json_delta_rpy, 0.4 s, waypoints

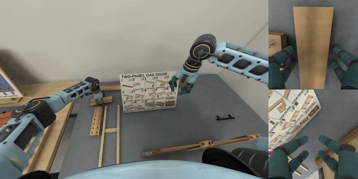R 403 -270 299, -1 0 -100, -70 -71 0, 21, tips 19 -18 131, 19 19 131, -19 19 131, -19 -18 131. L 559 224 15, 0 0 -100, 100 9 0, 80, tips 18 48 131, 19 -48 131, -19 -48 131, -19 48 131. Base. Camera 130 -9 667, 62 -6 -78, -10 -99 0

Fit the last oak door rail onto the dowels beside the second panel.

{"right": {"index": {"index_x": 0.0, "index_y": 0.9, "index_z": -0.1}, "middle": {"middle_x": 0.0, "middle_y": 0.2, "middle_z": 0.1}, "ring": {"ring_x": 0.0, "ring_y": -0.2, "ring_z": 0.1}}, "left": {"position": {"x": 0.1, "y": -0.1, "z": -0.1}, "grip": 0.60, "thumb": {"thumb_x": 0.0, "thumb_y": -7.7, "thumb_z": 0.0}, "index": {"index_x": 0.0, "index_y": 7.2, "index_z": 0.0}, "middle": {"middle_x": 0.0, "middle_y": 6.2, "middle_z": 0.0}, "ring": {"ring_x": 0.0, "ring_y": -7.9, "ring_z": 0.0}}, "base": {"forward": 0.1, "left": 0.0, "turn_left": 0.0}}
